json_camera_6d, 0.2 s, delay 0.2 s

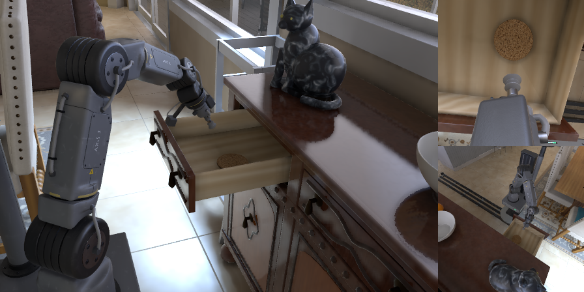R -19 -59 1171, 43 65 62, 68 22 -70, 40. Base. Camera 1414, 3 -86 -51
{"arm": {"position": [-0.019, -0.059, 1.171], "rotation": [0.598, -0.724, 0.344, 0.676, 0.224, -0.702], "gripper": 0.040}, "base": [0.000, 0.000, 0.000]}

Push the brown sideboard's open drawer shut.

{"arm": {"position": [-0.094, -0.060, 1.156], "rotation": [0.448, -0.874, 0.186, 0.599, 0.140, -0.788], "gripper": 0.040}, "base": [0.000, 0.000, 0.000]}
